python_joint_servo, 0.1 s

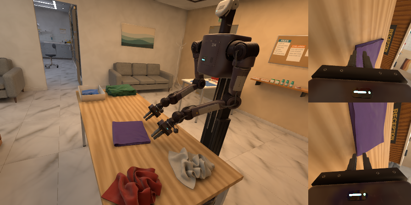R joints -14 -6 -7 80 11 -19 -93, 489 -162 846, 73 -3 -68, 68 -4 73, 18. L joints -8 -1 -21 75 17 -20 94, 503 101 845, 73 -3 -68, 68 -3 73, 18. Torso joints 942. Base. Camera 829 886 1423, -33 -87 -36, -94 31 11
right.servo_j([-0.248, -0.101, -0.124, 1.401, 0.198, -0.330, -1.627])
right.gripper.move(0.018)
left.servo_j([-0.145, -0.019, -0.372, 1.307, 0.303, -0.351, 1.637])
left.gripper.move(0.018)
torso.move(0.942)
base.move(0.000, 0.000, 0.000)

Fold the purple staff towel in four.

right.servo_j([-0.236, -0.109, -0.122, 1.484, 0.220, -0.519, -1.668])
right.gripper.move(0.040)
left.servo_j([-0.136, -0.025, -0.363, 1.389, 0.309, -0.534, 1.598])
left.gripper.move(0.040)
